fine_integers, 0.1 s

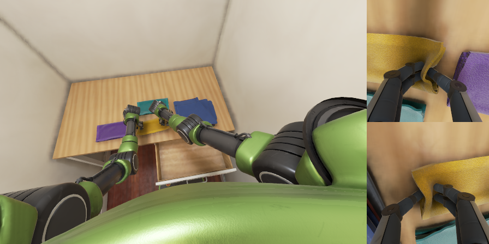R 558 24 843, 0 16 -99, 0 99 16, 19, tips 0 -17 146, 12 20 147, -12 19 147. L 560 234 844, 1 -16 -99, 0 99 -16, 4, tips 0 6 146, 12 -15 147, -12 -15 147. Base. Head -12 64. Camera 95 -12 1772, 43 -9 -90, -21 -98 0
55771,2411,84253,-60,31285,2552,1919,0,-1689,14585,1152,1950,14725,-1152,1928,14734,55959,23424,84370,-55,31261,-2517,365,0,561,14551,1151,-1539,14724,-1152,-1489,14741,0,0,0,-2111,11161

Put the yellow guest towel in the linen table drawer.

55762,2737,84127,-60,31290,2507,722,0,-1089,14485,1151,1250,14625,-1152,1269,14663,55923,23454,84206,-55,31286,-2481,0,0,-835,13818,1151,-286,14261,-1152,-115,14202,4,0,-2,-2104,11162
